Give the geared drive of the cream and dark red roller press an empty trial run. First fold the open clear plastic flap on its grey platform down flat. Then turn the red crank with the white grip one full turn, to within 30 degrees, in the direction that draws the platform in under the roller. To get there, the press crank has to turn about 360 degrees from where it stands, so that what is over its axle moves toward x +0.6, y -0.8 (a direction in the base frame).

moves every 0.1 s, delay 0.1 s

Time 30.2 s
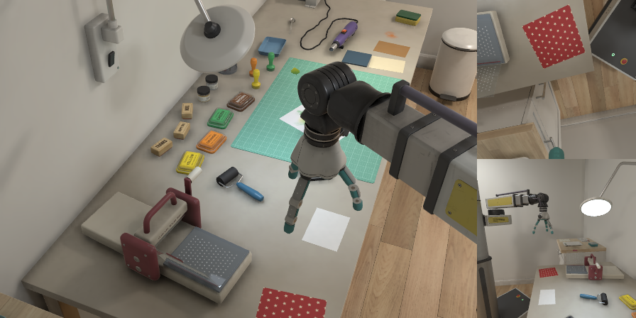C540 R532675427500600499538499408142t500418647i571541647m429541647e547614407

hold
R499500500499501501500t500504500i497498500m503498500
R498500500498503501500t500507500i494497500m506497500
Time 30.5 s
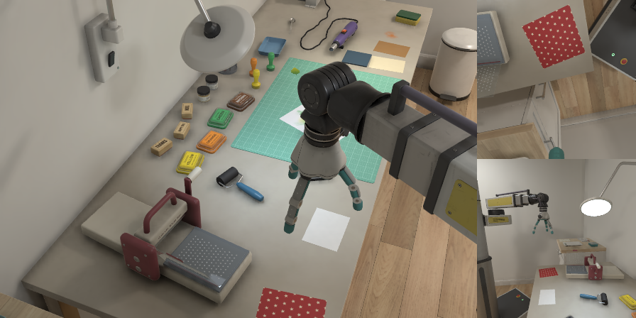C540 R532675427500600499538499408142t500418647i571541647m429541647e547614407

R497500500497506502500t500510500i491495500m508495500
R496499499495509504500t500510500i491495500m509495500
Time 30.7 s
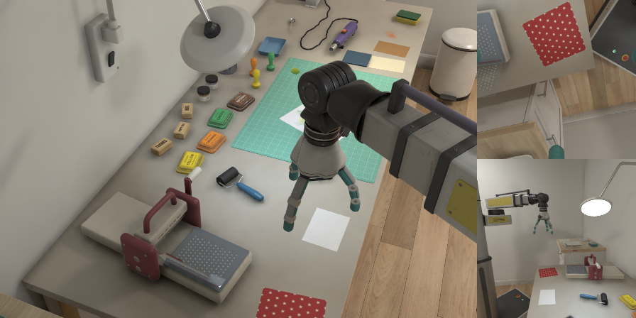C540 R532675426499600497535498406137t500424647i566538647m434538647e547614408

R494499499493512505500t500509500i491495500m509495500
R492498499491514506500t500507500i491495500m509495500
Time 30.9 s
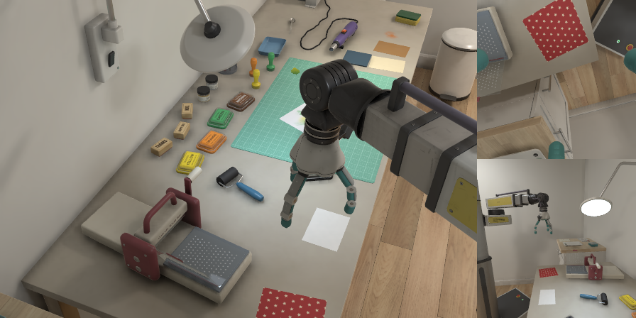C540 R531675426495600494528495404124t500430647i560535647m439535647e548614409

R490497499491515506500t500505500i491495500m509495500
R490496499491515507500t500505500i491495500m509495500
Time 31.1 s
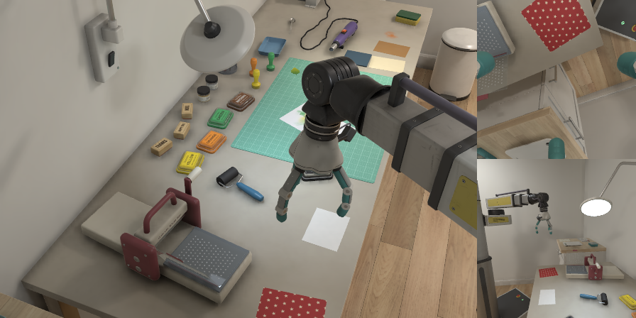C540 R529675426490599488518490402113t500435647i555532647m445532647e549614412

R490495498491515507500t500506500i491494500m509495500
R490494498490515507500t500507500i491494500m509495500
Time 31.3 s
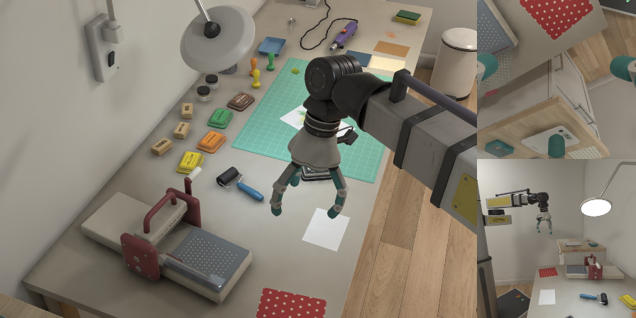C540 R526674425484597483508484402103t500438647i550529647m450529647e550614415

R490493498490515507500t500508500i491494500m510494500
R489492498490515507500t500508500i490495500m510494500
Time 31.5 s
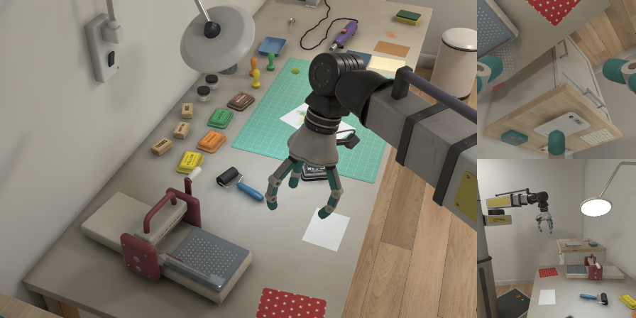C540 R524672425477595478498477403091t500442647i545525647m455526647e551614417

R488491497490515506500t500508500i490494500m510494500
R488491498491515506500t500508500i489494500m510494500
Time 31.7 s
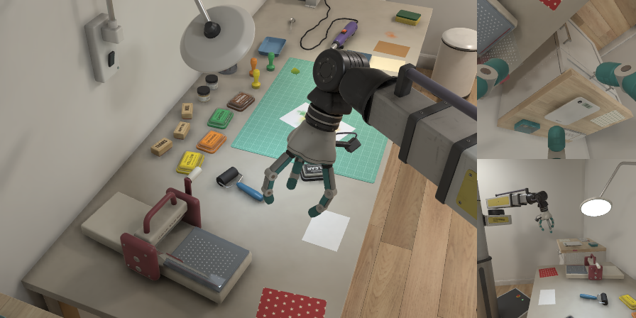C540 R521670424470592474489470405079t500447647i539522647m461523647e553614418

R488490498491515507500t500508500i489494500m510494500
R488489498490515507500t500509500i489494500m510494500
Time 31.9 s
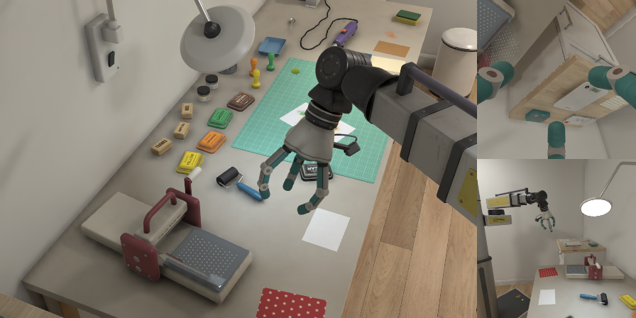C540 R518668424463589472480463409067t500452647i533519647m467519647e554614419

R488488498490515507500t500510500i495497500m505497500
R487488498490515507500t500511500i495497500m505497500
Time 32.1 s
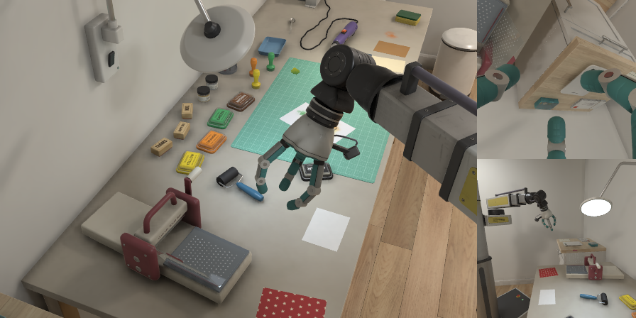C540 R516666423455584470472455415054t500457647i527516647m472516647e555614420

R487487498490515506500t500511499
R488487499490515506500t500505499i498499499m502499499
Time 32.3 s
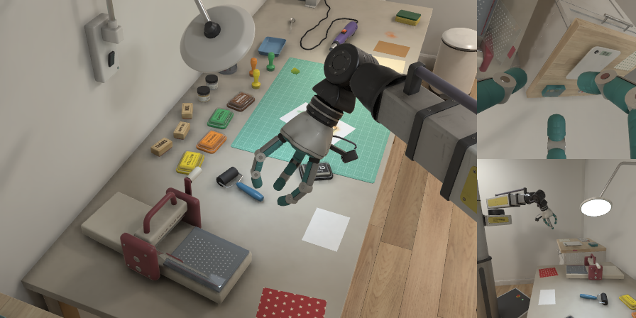C540 R513663423448580470465448422047t500464647i525514647m474515647e557614420

R487487499490515506500t500508498i489494496m511494496
R487487498490515506500t500501500i500500499m501499499
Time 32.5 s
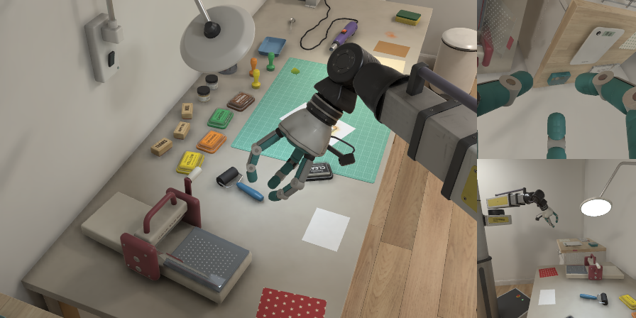C540 R509660423440574470458439432039t500469646i522513646m477513646e558614419

R487486498490515506500t500504501i501501501m499500501
R487486499490515506500t500503499i498499499m503498499
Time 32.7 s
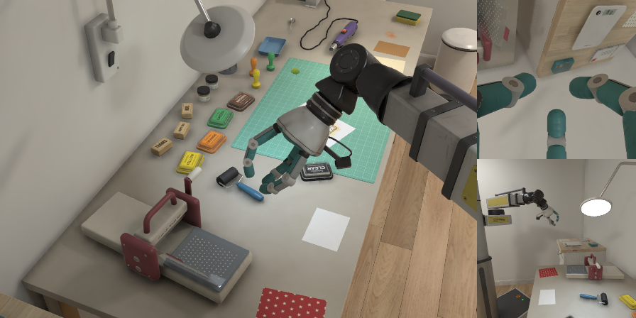C540 R506657422434570472454433442036t500471646i521512646m479512646e559614418

R487486499489515506500t500510497i488493495m513493495
R487486499489515505500t500501500i501500500m499501500
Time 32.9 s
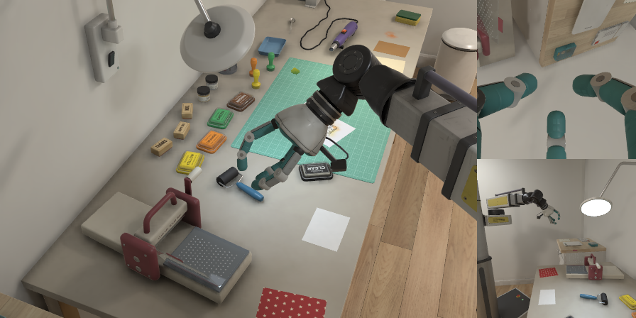C540 R504654422430566474451428450033t500473646i520512645m480511645e559614417

R487487499489515505500i506503502m494504502
R487487499489515505500
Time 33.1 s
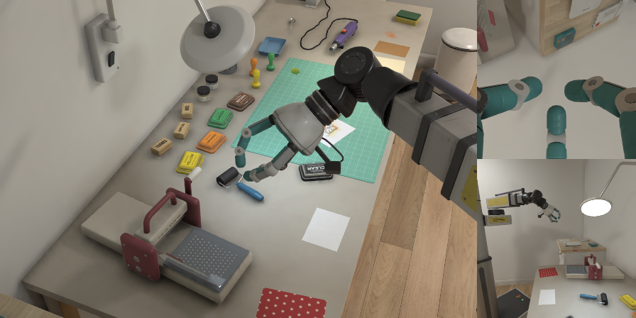C540 R501652422425561476449423462025t500476645i516509644m484509644e560614415

R488487499489515505500
R488487500489515505500
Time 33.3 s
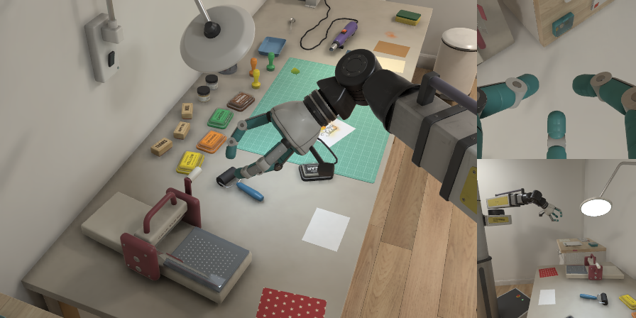C540 R497648422419556481448417477037t500473646i523513646m477513646e560614412

R488488500489514505500
R487488500489514505500
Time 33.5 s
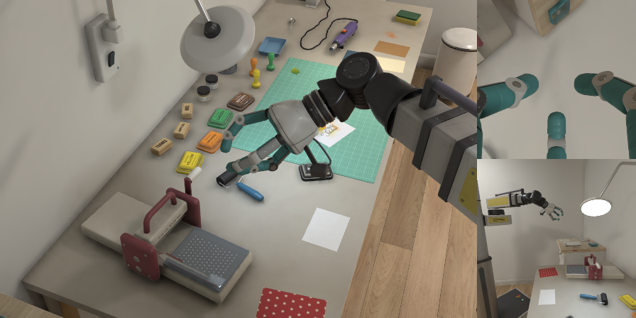C540 R495646422416552485449415486037t500473646i523513646m477514646e560614411

R488489500489515505500
R488489500489515505500
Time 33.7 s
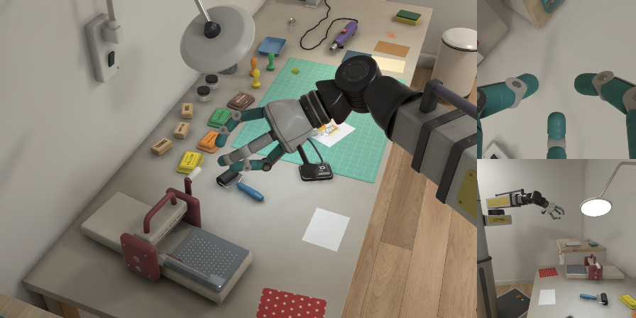C540 R493644422413549489451413499037t500473646i523513646m477514646e559614408

R488490500489514505500
R488490500488514505500
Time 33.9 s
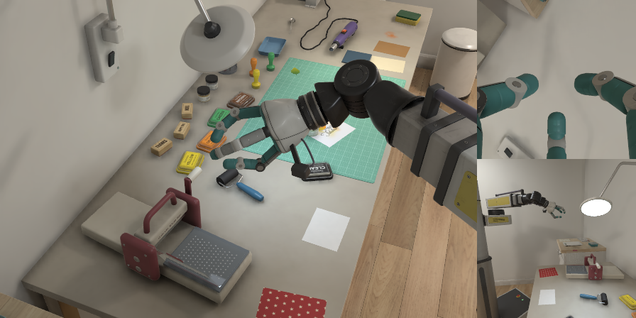C540 R490641422411545495455411511037t500473646i523513646m477514646e559614405

R489490501488514505500
R489491501489514505500
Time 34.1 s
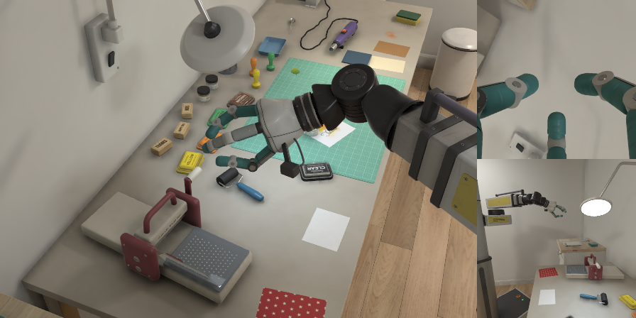C540 R487640423409542500460412524038t500473646i523513646m477514646e558614403

R489491500489514505500
R489491500489515506500
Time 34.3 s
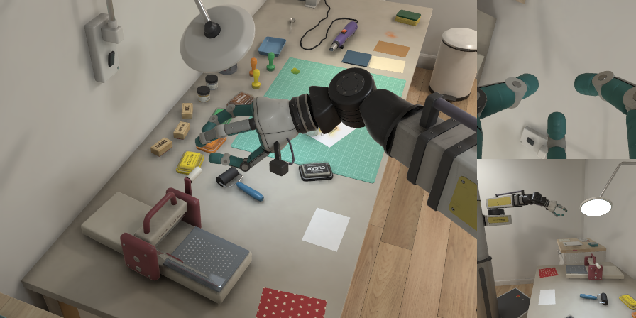C540 R484637423408538508467413537038t500473646i523513646m477514646e556614398

R489491500489515506500
R489491500489514507500
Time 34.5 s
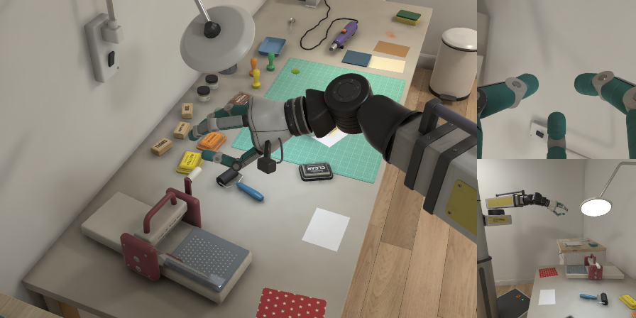C540 R483636423408536514474415545038t500473646i523513646m477514646e555614396

R489491500489514507500
R489490499490514508500
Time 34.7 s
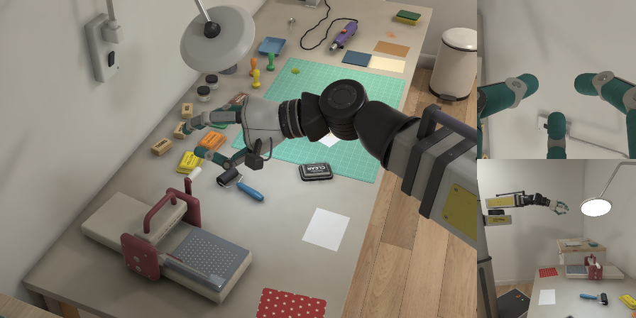C540 R480633424408532522485419556038t500473646i523513646m477514646e552614391

R489489498491514508500
R489489498491513509500
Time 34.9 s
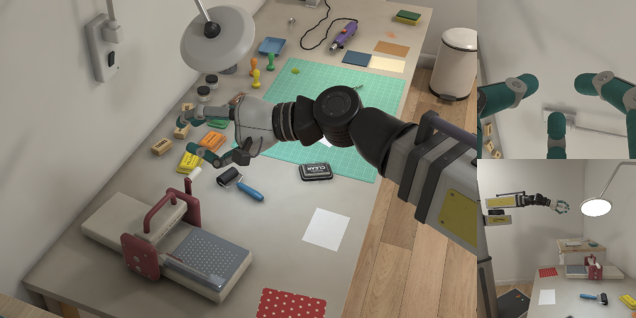C540 R477631424409528530496422563038t500473646i523513646m477514646e550614387

R490489497491512509500
R491489497493510509500
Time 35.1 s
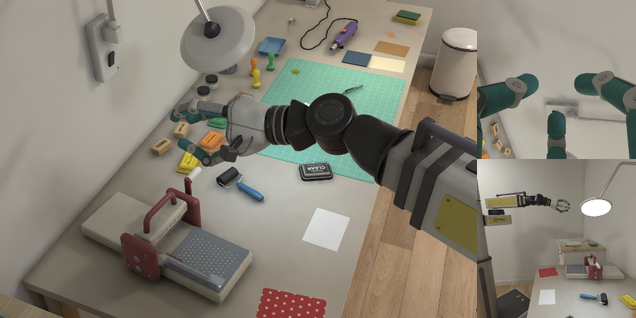C540 R475629423410525536507427568038t500473646i523513646m477514646e548614384

R492490497495508508500
R494492498497506506500
